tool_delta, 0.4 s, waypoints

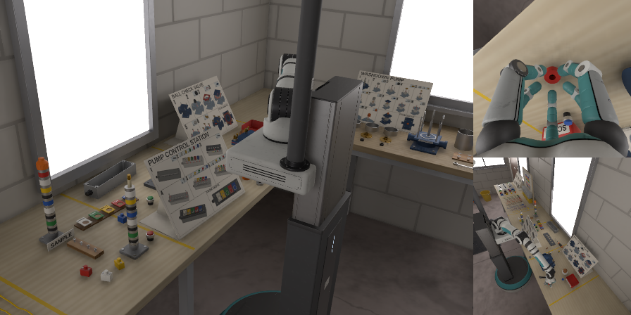R 285 929 2124, 0 100 0, -90 0 43, 41, tips 0 -29 147, 27 -9 146, 17 23 147, -16 23 146, -27 -9 147. Base. Camera 1744, 2 43 90, 100 -4 0

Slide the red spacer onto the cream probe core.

R502499522500499500491t500505500i496501500m497496500r502496500l505502500 B500500500
